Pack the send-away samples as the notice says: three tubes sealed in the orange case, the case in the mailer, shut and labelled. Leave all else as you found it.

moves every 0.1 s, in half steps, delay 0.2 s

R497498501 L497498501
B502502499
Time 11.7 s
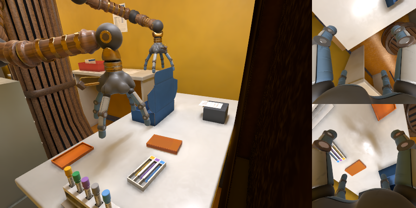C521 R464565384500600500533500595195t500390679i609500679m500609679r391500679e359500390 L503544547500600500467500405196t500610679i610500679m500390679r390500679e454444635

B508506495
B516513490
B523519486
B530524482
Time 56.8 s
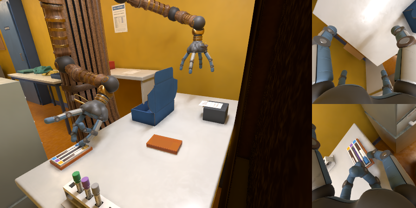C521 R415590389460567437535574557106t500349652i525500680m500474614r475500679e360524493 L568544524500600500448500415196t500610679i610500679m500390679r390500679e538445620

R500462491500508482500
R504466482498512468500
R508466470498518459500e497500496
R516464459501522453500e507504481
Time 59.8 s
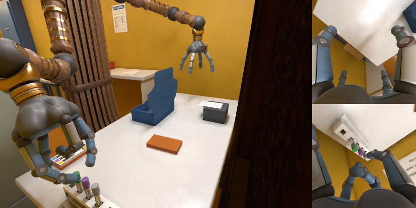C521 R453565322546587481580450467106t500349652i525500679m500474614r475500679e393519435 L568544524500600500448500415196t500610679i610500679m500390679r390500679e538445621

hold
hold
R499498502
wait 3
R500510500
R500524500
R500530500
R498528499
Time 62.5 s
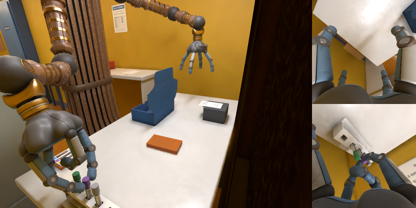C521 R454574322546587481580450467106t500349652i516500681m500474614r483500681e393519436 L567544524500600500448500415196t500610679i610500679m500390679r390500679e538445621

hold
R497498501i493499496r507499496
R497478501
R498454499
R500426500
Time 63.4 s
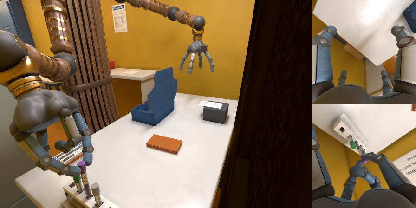C521 R454559322546587480580450467106t500349652i516500681m500474614r484500681e394518434 L567544524500600500448500415196t500610679i610500679m500390679r390500679e538445621

R499448547470468534500
R491472558471466537500
R484490568473466540500
R476508580476468544500
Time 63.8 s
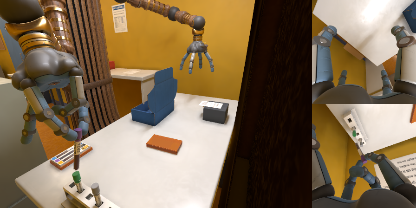C521 R454542328532590471593464491106t500349652i516500681m500474614r484500681e395520438 L568544524500600500448500415196t500610679i610500679m500390679r390500679e538445621

R467522589478468545500
R459536593480466546500
R451546599484468546500
R446556601488470547500
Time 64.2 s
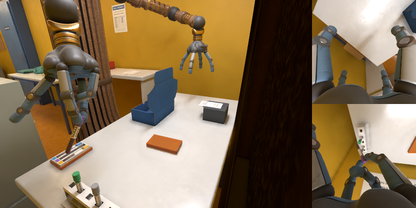C521 R448542345512590459598496520106t500349652i516500681m500474614r484500681e389524453 L568544524500600500448500415196t500610679i610500679m500390679r390500679e538445621

R442562596490470548500
R440570591491472549500
R441574584494472548500
R443580575496474549500
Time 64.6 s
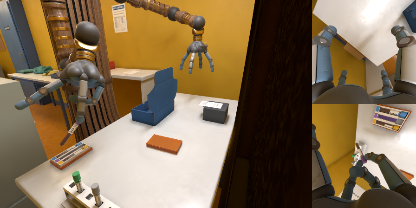C521 R436554366492586450585532541106t500349652i516500681m500474614r484500681e376527475 L568544525500600500448500415196t500610679i610500679m500390679r390500679e538445620

R451584563498476550500
R464580545500480545500
R478570527502484537500
R487554513503490526500
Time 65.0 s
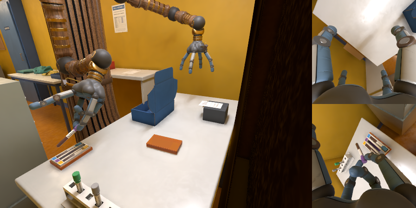C521 R423571382472577442557562554106t500349652i516500681m500474614r484500681e364525490 L568544525500600500448500415196t500610679i610500679m500390679r390500679e538445620

R493536505502494514500
R496518503
hold
hold
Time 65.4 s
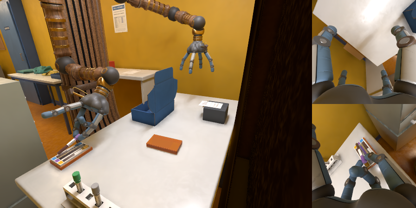C521 R420583386462570440538571559106t500349652i516500681m500474614r484500681e363525490 L568544524500600500448500415196t500610679i610500679m500390679r390500679e538445620

hold
hold
hold
hold
hold
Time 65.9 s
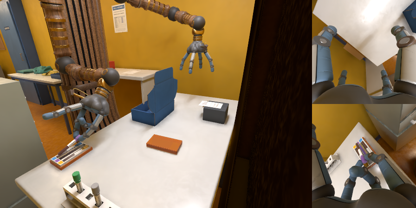C521 R420583386462570440538571559106t500349652i516500681m500474614r484500681e363525490 L568544524500600500448500415196t500610679i610500679m500390679r390500679e538445620

R496500498
hold
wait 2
R502512505499496502500
R506524510496494503500
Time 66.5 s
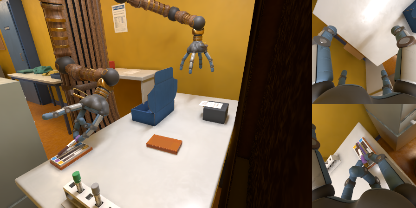C521 R420583386462570440538571559106t500349652i516500681m500474614r484500681e363525490 L568544524500600500448500415196t500610679i610500679m500390679r390500679e538445620

R505524509
R498520504
R496514498
R496512496
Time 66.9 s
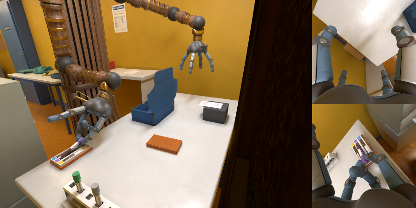C521 R421588387462569438535573559106t500349652i516500681m500474614r484500681e362525490 L568544524500600500448500415196t500610679i610500679m500390679r390500679e538445620

R495506493
R493502492
hold
R496500498
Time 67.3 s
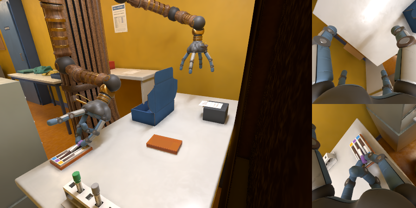C521 R420590386463569438535573559106t500349652i516500681m500474614r484500681e362525490 L568544524500600500448500415196t500610679i610500679m500390679r390500679e538445620

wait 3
Ri505500501r495500501
hold
Ri505500501r495500501
Ri505500501r495500501
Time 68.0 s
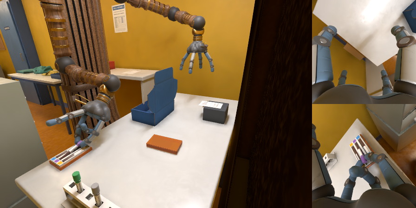C521 R420590386463569438535572559106t500349652i517500681m500474614r482500681e362525490 L568544524500600500448500415196t500610679i610500679m500390679r390500679e538445620

Ri505500500r495500500
Ri505501500r495501500
Ri505501500r495501500
Ri501501500r497501500
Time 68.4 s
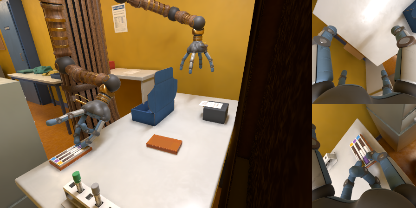C521 R420590386463569438535573559106t500349652i522499682m500474614r478499682e362525490 L568544524500600500448500415196t500610679i610500679m500390679r390500679e538445620

Ri498501499r499502500
Ri497500499r502502499
Ri495500499r505502499
Ri497500500r505502500
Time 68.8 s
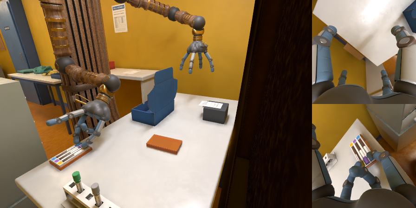C521 R420590386463569438535573559106t500349652i524500681m500474614r475500681e362525490 L568544524500600500448500415196t500610679i610500679m500390679r390500679e538445620

Ri499500500r505501500
Rr504501500
Ri501500500r502501500
Rr498499500
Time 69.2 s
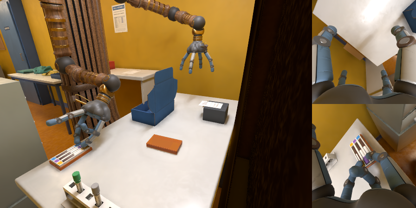C521 R420590386463569438535573559106t500349652i521500681m500474614r481501681e362525490 L568544524500600500448500415196t500610679i610500679m500390679r390500679e538445620

Ri502500501r497499500
Ri503500501r497499500
hold
Ri503501501
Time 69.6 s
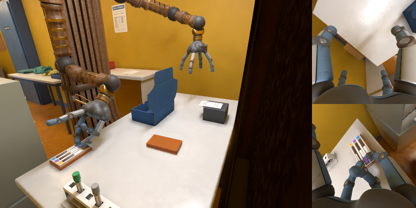C521 R420590386463569438535573559106t500349652i522500681m500474614r480500681e362525490 L568544524500600500448500415196t500610679i610500679m500390679r390500679e538445620

Ri501502501
Ri500502501
Ri498502500
Ri497502499
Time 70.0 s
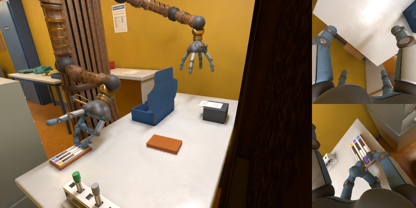C521 R420590386463569438535573559106t500349652i523500682m500474614r479500681e362525490 L568544524500600500448500415196t500610679i610500679m500390679r390500679e538445620

Ri497502498
hold
Ri500502499
Ri503500500
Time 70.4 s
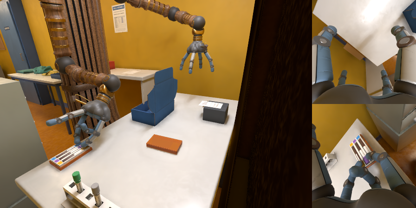C521 R420590386463569438535573559106t500349652i520501680m500474614r479500681e362525490 L568544524500600500448500415196t500610679i610500679m500390679r390500679e538445620

Ri505499502
Ri507498503
Ri506497503
Ri504498502
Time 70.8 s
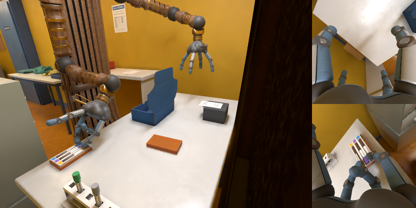C521 R420590386463569438535573559106t500349652i522500681m500474614r479500681e362525490 L568544524500600500448500415196t500610679i610500679m500390679r390500679e538445620

Ri499500500r499500500
Ri499501499r497500500
Ri500502499
Ri500501499r498500499
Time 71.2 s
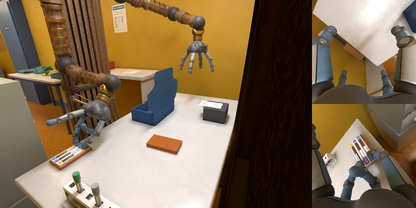C521 R420590386463569438535572559106t500349652i526498683m500474614r478500681e362525490 L568544524500600500448500415196t500610679i610500679m500390679r390500679e538445620

Ri499501499
Ri499500498
R498490499
R498472499
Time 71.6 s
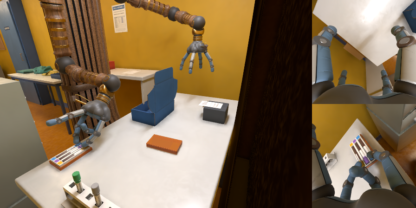C521 R420590386463569438535572559106t500349652i525500681m500474614r476500680e362525490 L568544524500600500448500415196t500610679i610500679m500390679r390500679e538445620

R498456499
R497446501
R496446500r499500500e504500504
R496458498
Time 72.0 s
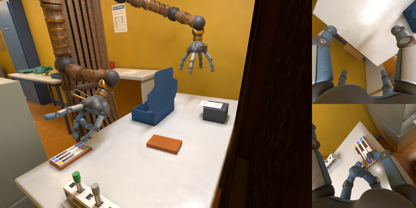C521 R420583386463569438535572559106t500349652i524500680m500474614r476500680e362525490 L568544524500600500448500415196t500610679i610500679m500390679r390500679e538445620

R496474498
hold
hold
R498500499
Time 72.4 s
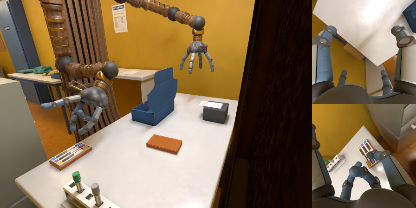C521 R420575386463569438535572559106t500349652i524500680m500474614r475500680e362525491 L568544524500600500448500415196t500610679i610500679m500390679r390500679e538445620

hold
Rt500518516i505500500m500503510r495500500
Rt500520517
Rt500518514i506500500m500504510r494500500
Rt500519512i507500501m500504510r493500501
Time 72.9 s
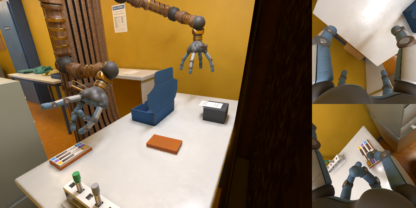C521 R420575386463569438535572559102t500353656i525500680m500474616r474500680e362525491 L568544524500600500448500415196t500610679i610500679m500390679r390500679e538445620

Rt500521511i508500501m500505509r492500501
Rt500524511i509500502m500505509r491500502
Rt500525509i509500501m500503507r491500501
Rt500525507i509500501m500502505r491500501
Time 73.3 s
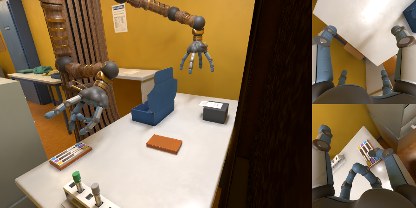C521 R420575386463569438535572559079t500380676i534500680m500479629r466500680e362525491 L568544524500600500448500415196t500610679i610500679m500390679r390500679e538445620

Rt500526505i509500501m500501504r491500501
Rt500526503i509500501m500501504r491500501
Rt500526501i509500501m500501504r491500501
Rt500526499i509500501m500501504r491500501
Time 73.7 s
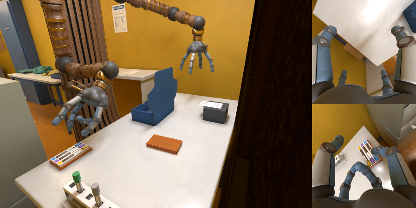C521 R420575386463569438535572559050t500413686i544500682m500483636r455500682e362525491 L568544524500600500448500415196t500610679i610500679m500390679r390500679e538445620

Rt500525497i509500501m500501504r491500501
R504500497503500499500t500535491i512500500m500501505r488500500
R514502494509500495500t500534488i512500499m500501505r488500499
R534504490519498489500t500532484i512500499m500501505r488500499
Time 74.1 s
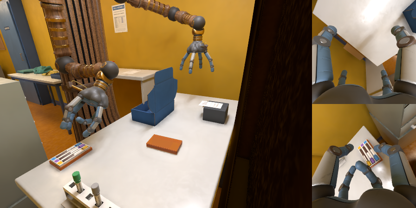C521 R420575386463569438535572559017t500447686i555500683m500484641r445500683e362525491 L568544524500600500448500415196t500610679i610500679m500390679r390500679e538445620

R557506484528498485500t500527484i512500499m500501505r488500499
R577508480533498483500t500523485i513500498m500502505r487500498
R596512481534498481500t500521486i512500498r488500498
R608512484534498481500t500521486i512500498r488500498
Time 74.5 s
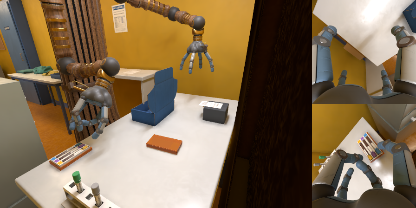C521 R428576384468579447539562568000t500483672i569500682m500485646r431500682e368526485 L568544525500600500448500415196t500610679i610500679m500390679r390500679e538445620

R611510488533498483500t500521485i510500498m500499503r490500498
R611508492531496482500t500522485
R611508497529496481500
R612508499529498481500
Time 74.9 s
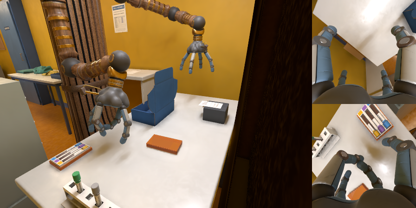C521 R452580382479592468544538581000t500486672i584500680m500487647r416500680e384527468 L568544524500600500448500415196t500610679i610500679m500390679r390500679e538445620

R613508502529498481500t500522484
R609508505532498480500
R605508509533496478500t500523482
R595506511533496478500t500524479
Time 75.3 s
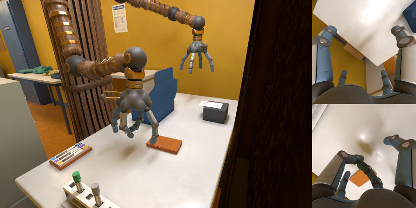C521 R478582382491599489546514588000t500487672i587500679m500488647r413500679e400522452 L568544524500600500448500415196t500610679i610500679m500390679r390500679e538445621

R575504510530498479500t500524475m500498503
R554504509527500482500t500522478
R534504508518500486500t500521481m500498503
R518504504508500493500t500521482
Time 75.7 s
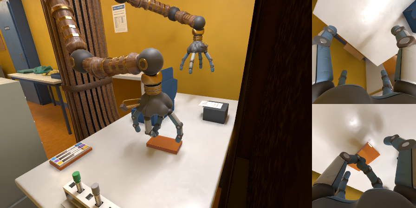C521 R499584385505599513544486589000t500495666i587500679m500487645r413500679e413516440 L568544524500600500448500415196t500610679i610500679m500390679r390500679e538444621

Rt500521482
R499502502501500498500t500521482m500498503
R497500501t500521482
hold
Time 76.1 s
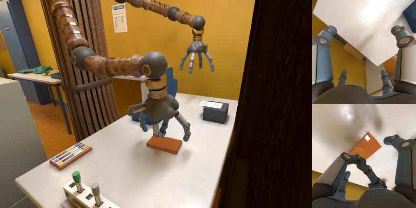C521 R505584387510597522543476587000t500496666i587500679m500487645r413500679e416513437 L568544524500600500448500415196t500610679i610500679m500390679r390500679e538444621

Rt500521482
Rm500497502
Rt500521482
hold
Rt500521482
hold
hold
Rt500522481
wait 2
Rt500522481
Rm500496501
hold
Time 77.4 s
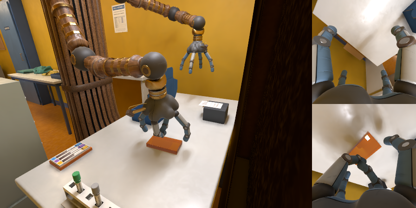C521 R505584387510597522542476587000t500498668i587500679m500489646r413500679e416513437 L568544524500600500448500415196t500610679i610500679m500390679r390500679e538445621

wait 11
R494514499
R490528497
R490534497
R495532497
R497528501
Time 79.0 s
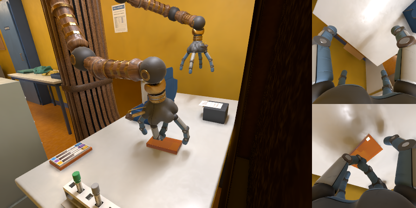C521 R504589387510597522543476587000t500498668i587500679m500489646r413500679e415513437 L568544524500600500448500415196t500610679i610500679m500390679r390500679e538445621

R497520501
R497510501
hold
Rm500495500
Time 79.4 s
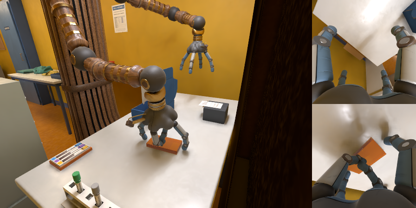C521 R504594387510597522542476587000t500498667i587500679m500489646r413500679e416513437 L568544524500600500448500415196t500610679i610500679m500390679r390500679e538444621

hold
Ri486500500r512500500
Rt500522481i482500501r518500501
Ri483500500r517500500
Ri486500500r515500500
